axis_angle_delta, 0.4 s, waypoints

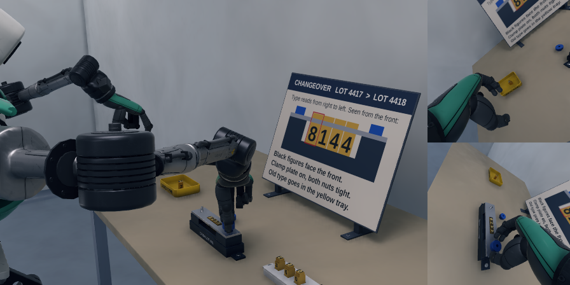R 497 -204 68, 2 0 -100, 48 88 1, 30, tips 15 24 124, 24 69 125, 6 69 125, -10 40 66, -22 39 59. L 436 185 165, 0 -1 -100, -100 -1 0, 51, tips 15 -14 124, 23 -80 126, 6 -79 125, -10 -40 66, -21 -39 59. Base. Camera 11 -1055 511, 46 85 -27, 87 -48 -4

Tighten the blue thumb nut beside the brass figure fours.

right position: 0.1 0.0 -0.1; rotation: -0.02 0.00 1.00 51.9; gripper: 3.0; thumb: 0.0 -0.1 0.0; index: 0.0 0.0 0.0; middle: 0.0 0.0 0.0; ring: 0.0 0.0 0.0; little: 0.0 0.0 0.0
left position: 0.0 0.0 0.0; gripper: 5.1; thumb: 0.0 0.0 0.0; ring: 0.0 0.0 0.0; little: 0.0 0.0 -0.1
